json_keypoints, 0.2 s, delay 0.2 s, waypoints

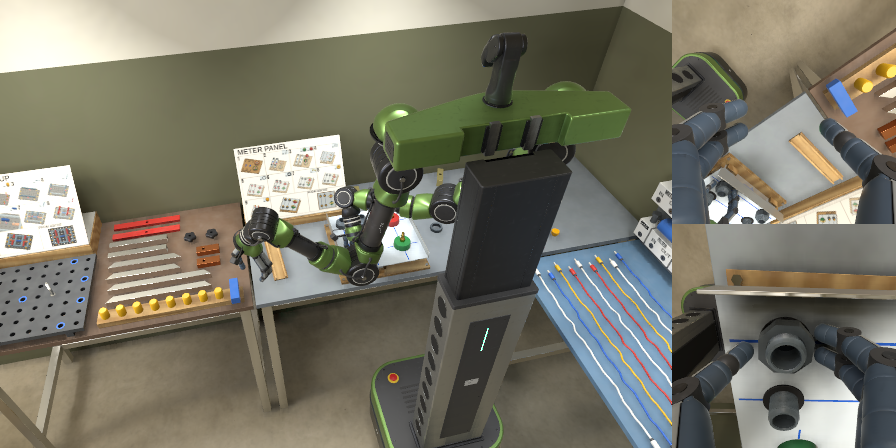R 311 275 76, 0 0 -100, 99 13 0, 54, tips 0 -36 146, 12 35 147, -12 35 147. L 151 635 261, 0 0 -100, 67 74 0, 64, tips 0 41 145, 12 -40 146, -12 -40 146. Base. Camera -931 596 1423, 72 -15 -68, -22 -98 -2
{"right": {"points": [310.8, 275.2, 195.6, 274.5, 269.9, 75.6, 347.8, 279.5, 75.7], "thumb": [0.0, -36.3, 145.7], "index": [11.5, 34.8, 146.9], "middle": [-11.5, 34.8, 146.9]}, "left": {"points": [151.5, 635.3, 381.0, 179.3, 666.1, 260.8, 123.0, 604.2, 261.1], "thumb": [0.0, 41.0, 145.2], "index": [11.5, -39.9, 146.5], "middle": [-11.5, -39.9, 146.4]}, "base": [0.0, 0.0, 0.000]}

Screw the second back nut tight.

{"right": {"points": [311.2, 275.3, 195.7, 278.4, 270.5, 75.6, 344.9, 279.1, 75.8], "thumb": [0.0, -31.2, 145.7], "index": [11.5, 29.8, 146.9], "middle": [-11.5, 29.8, 146.9]}, "left": {"points": [151.8, 635.1, 381.1, 179.6, 666.0, 261.0, 123.2, 603.8, 261.3], "thumb": [0.0, 41.2, 145.2], "index": [11.5, -39.7, 146.5], "middle": [-11.5, -39.7, 146.4]}, "base": [-0.2, 0.1, 0.000]}
